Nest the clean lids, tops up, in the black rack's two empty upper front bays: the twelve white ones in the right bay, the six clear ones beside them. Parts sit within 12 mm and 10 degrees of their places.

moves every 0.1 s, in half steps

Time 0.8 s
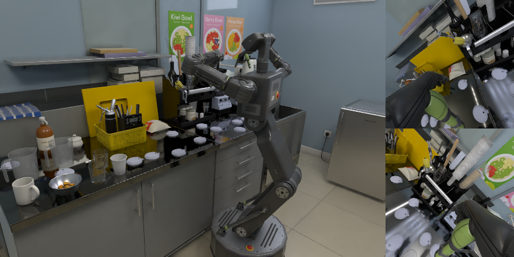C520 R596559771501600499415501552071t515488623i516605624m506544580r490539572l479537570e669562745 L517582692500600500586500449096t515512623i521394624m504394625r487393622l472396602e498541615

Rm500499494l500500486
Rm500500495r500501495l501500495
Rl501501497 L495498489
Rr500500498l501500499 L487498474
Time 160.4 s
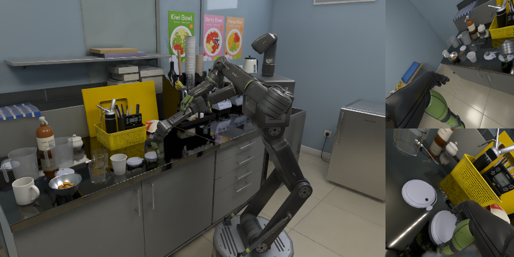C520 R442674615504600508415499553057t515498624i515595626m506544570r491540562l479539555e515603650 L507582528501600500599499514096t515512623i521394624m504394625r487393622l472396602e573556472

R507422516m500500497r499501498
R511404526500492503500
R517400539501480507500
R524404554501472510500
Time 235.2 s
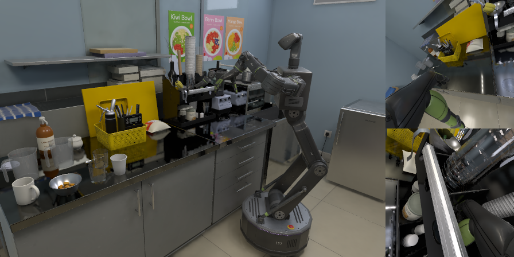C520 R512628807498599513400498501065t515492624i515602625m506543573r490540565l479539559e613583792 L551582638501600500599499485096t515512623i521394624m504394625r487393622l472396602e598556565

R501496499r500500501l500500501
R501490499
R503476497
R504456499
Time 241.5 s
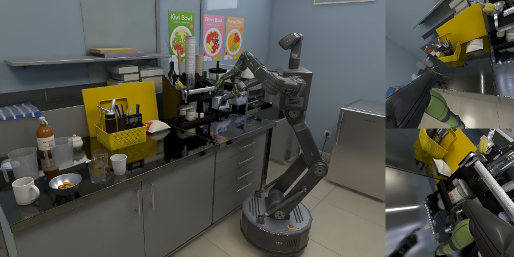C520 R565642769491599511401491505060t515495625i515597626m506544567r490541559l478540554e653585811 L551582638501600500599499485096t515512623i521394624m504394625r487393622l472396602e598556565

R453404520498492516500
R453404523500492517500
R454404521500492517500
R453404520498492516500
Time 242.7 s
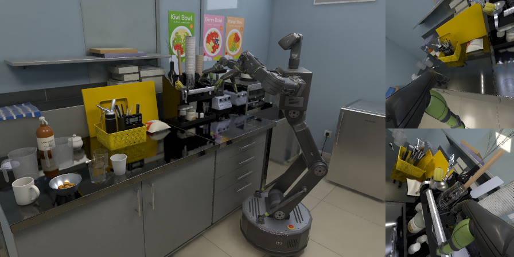C520 R524596795481598508402481497060t515495625i515597626m506544567r490541559l478540554e632575805 L551582638501600500599499485096t515512623i521394624m504394625r487393622l472396602e598556565

R436488566503506483500
R446492556503506486500
R462494541503506489500
R478496526503504492500t501505501i499495501
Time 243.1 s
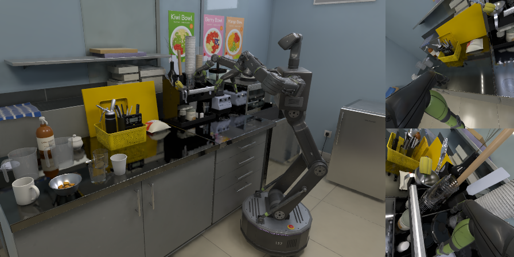C520 R514594806492599510400492500060t515495625i515597626m506544567r490541559l478540554e615570795 L551582638501600500599499485096t515512623i521394624m504394625r487393622l472396602e598556565

R493498513
hold
hold
R503508500
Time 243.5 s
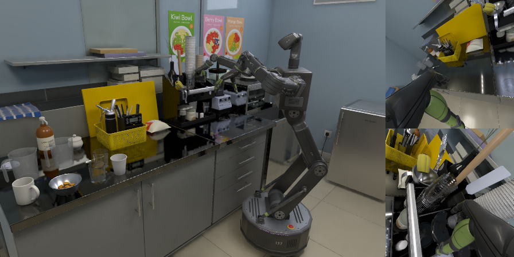C520 R513594807493599511400493501060t516495625i514597626m506544567r490541559l478540554e613568793 L551582638501600500599500485096t515512623i521394624m504394625r487393622l472396602e598556565

R501516499501500501500
R500526497
R500534497
R501544499
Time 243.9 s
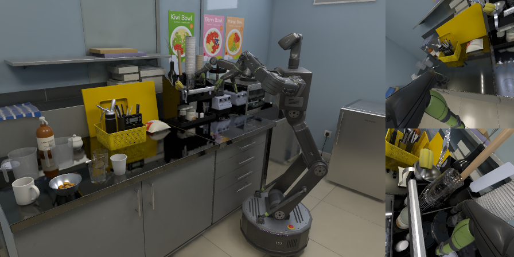C520 R512601807492599511400492501060t516495625i514597626m506544567r490541559l478540554e613571794 L551582638501600500599499485096t515512623i521394624m504394625r487393622l472396602e598556565

R503552500501502499500
R503560500t499505500i501495501
R501568501500500497500
R501572501
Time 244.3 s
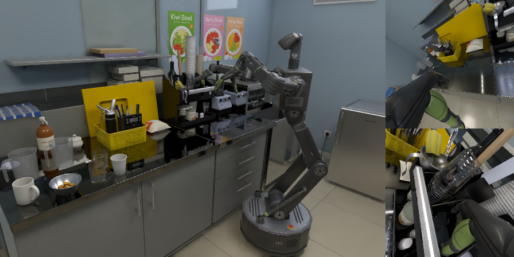C520 R512615807494599512400494501060t515495624i515597626m506544567r490541559l478540554e614578794 L551582638501600500599499485096t515512623i521394624m504394625r487393622l472396602e598556565

R500570500500500497500e495522491
R501554499500500497500
R503536500
R503518497
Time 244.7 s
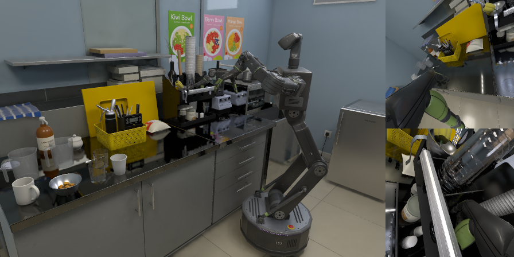C520 R512627808496599511400496501060t515495624i515597626m506544567r490541559l478540554e614582793 L551582638501600500599499485096t515512623i521394624m504394625r487393622l472396602e598556565

R501502499500500500500
hold
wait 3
Rt500503501i500497501
R504496499t501500500i500499500
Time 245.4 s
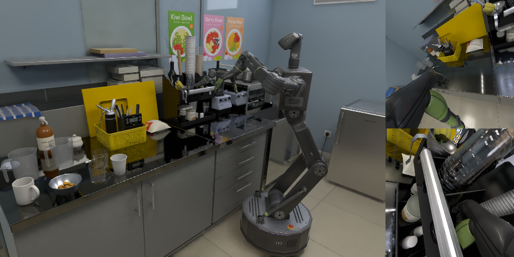C520 R512627808496599511400496501060t515495624i515597626m506544567r490541559l478540554e614582793 L551582638501600500599499485096t515512623i521394624m504394625r487393622l472396602e598556565

Rt500498500i500502500
Rt500497500i500503500
hold
Rt500498500m500500502r500500502l500500502
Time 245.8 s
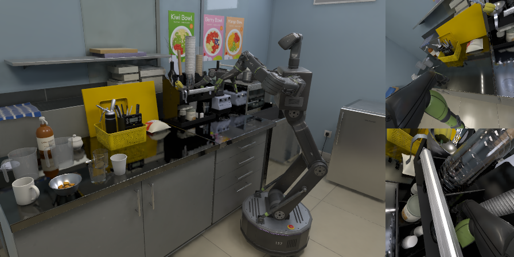C520 R512626808496599511400496501065t515492624i515599626m506544567r490541559l478540554e614582793 L551582638501600500599499485096t515512623i521394624m504394625r487393622l472396602e598556565

Rm500500504r500499503l500499502
R501496499i500502499l500499502
Rr500500502l500500502
R503494497i500503499m500500501
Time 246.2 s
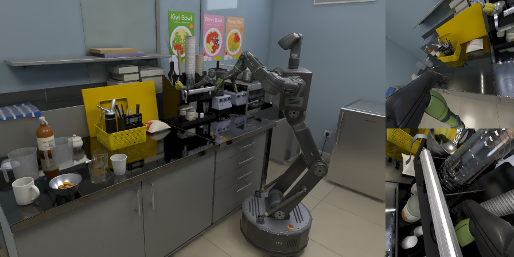C520 R512626808496599511400496501064t515491624i515597626m506544571r490541562l478539556e614582793 L551582638501600500599499485096t515512623i521394624m504394625r487393622l472396602e598556565

R504486499m500500502r500500502l501500502
R503472500t500501500m500500503r500500502
R503448500i500504499
R503420497r500500502l500500501
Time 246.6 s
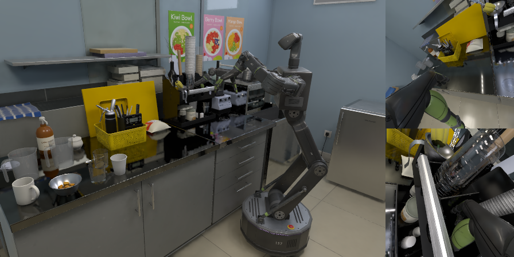C520 R512621808496599511400496501064t515492624i515599626m506543573r490541564l479539558e614580793 L551582638501600500599499485096t515512623i521394624m504394625r487393622l472396602e598556565

R504400496
R504392496l500500501
R516406485500500503500
R536432466498498510500e540486534
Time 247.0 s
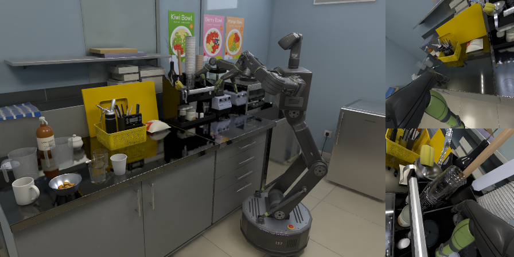C520 R513600806495599511400495501065t515492624i515601625m506544574r490541566l479539559e613571794 L551582638501600500599499485096t515512623i521394624m504394625r487393622l472396602e598555565

R557460449498496516500
R570486437498494518500m500500501
R577506430498494521500
R580516427498494524500
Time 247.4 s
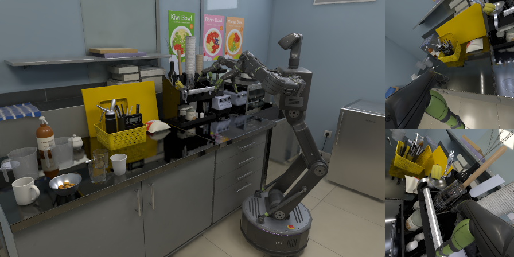C520 R526595794481598511402481498065t515492624i515601625m506543574r490541566l479539559e631575805 L552582638501600500599499485096t515512623i521394624m504394625r487393622l472396602e598556565

R581526434497494523500
R579544453495502515500
R574560477496512504500
R564574503495522494500
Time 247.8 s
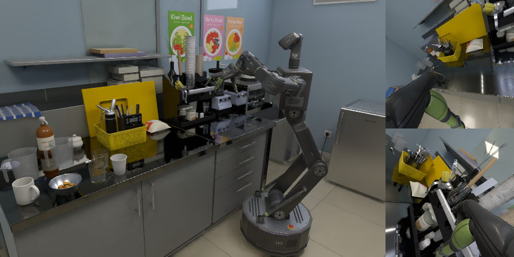C520 R543604784470595509405470501065t515492624i515601625m506543575r490541566l479539559e650577811 L552582638501600500599499485096t515512623i521394624m504394625r487393622l472396602e598556565

R553580524493528487500
R546584537495528483500
R544586541496528484500
R544584541496528487500
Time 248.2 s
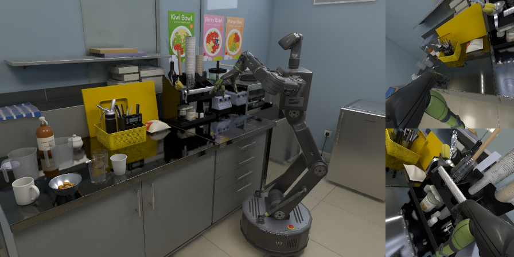C520 R553622791482598511405480522065t515492624i515601625m506543575r490541566l479539559e657579812 L551582638501600500599499485096t515512623i521394624m504394625r487393622l472396602e598556565

R544584541498528486500
R544584541496528484500
R544584541495526486500e506502500
R544584544496526487500
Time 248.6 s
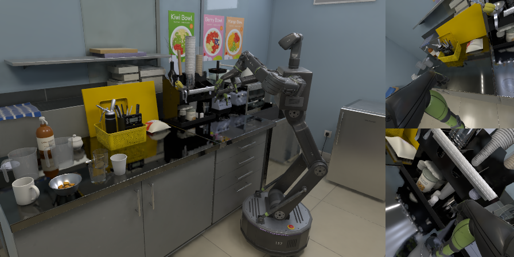C520 R563642800495599510410491542065t515492624i515601625m506543575r490541566l479539559e660580812 L551582638501600500599499485096t515512623i521394624m504394625r487393622l472396602e598556565

R541580544498528486500
R539584535498526486500
R530578526499520490500
R517560515499510496500
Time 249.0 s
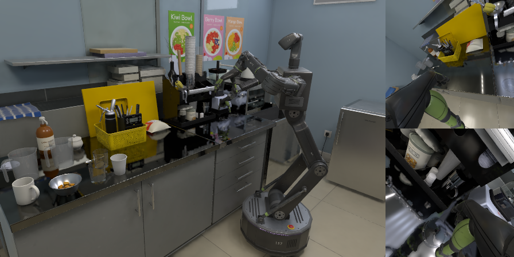C520 R572660808506600508418500558065t515492624i515601625m506543575r490541566l479539559e659584811 L551582638501600500599499485096t515512623i521394624m504394625r487393622l472396602e598556565

R507536504
R504516499
hold
hold
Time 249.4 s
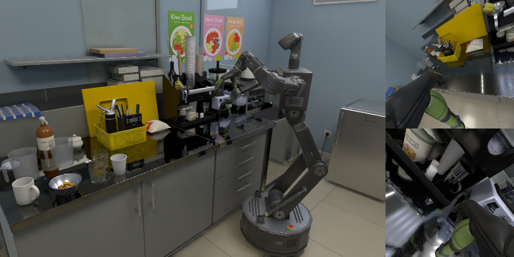C520 R572665809506600507419501559065t515492624i515601625m506543575r490541566l479539559e658585811 L551582638501600500599499485096t515512623i521394624m504394625r487393622l472396602e598556565

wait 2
R500496497
R499496499
hold
R501496499
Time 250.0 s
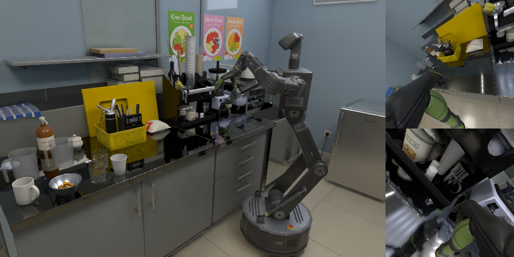C520 R572665809506600507419501559065t515492624i515601625m506543575r490541566l479539559e658586811 L551582638501600500599499485096t515512623i521394624m504394625r487393622l472396602e598556565

hold
hold
R501512499t500496499i500504499
R501526499
R500538497
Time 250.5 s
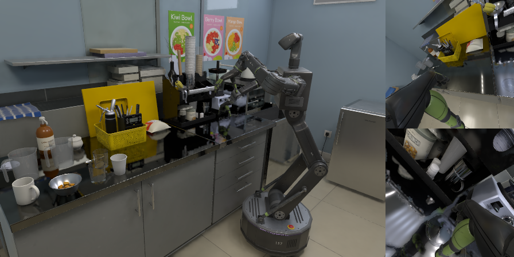C520 R572669809506600507419501559070t515489623i515603624m506543575r490541566l479539559e657587811 L551582638501600500599499485096t515512623i521394624m504394625r487393622l472396602e598556565

R500542497
R501536499
R503526500
R501512499
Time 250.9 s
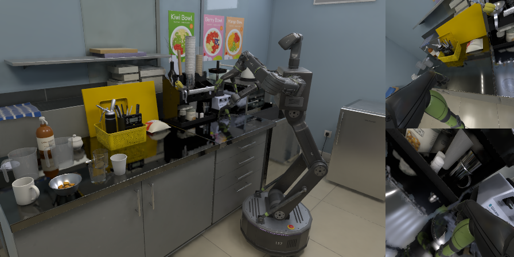C520 R572676809506600507419501559070t515488623i515604624m506543575r490541566l479539560e655591809 L551582638501600500599499485096t515512623i521394624m504394625r487393622l472396602e598556565

hold
Ri500502499
hold
Ri500503499
Rt500499500
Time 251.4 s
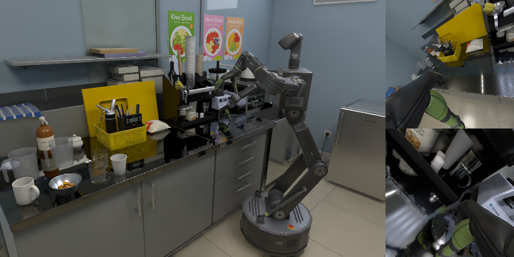C520 R572676809506600507419500559071t515488623i515604624m506543575r490541566l479539559e655591809 L551582638501600500599499485096t515512623i521394624m504394625r487393622l472396602e598556565

Rt500504501i500499500
Rt500516501i500489501
R501494499501500501500t500513501i500488501
Rt500512501i500492501
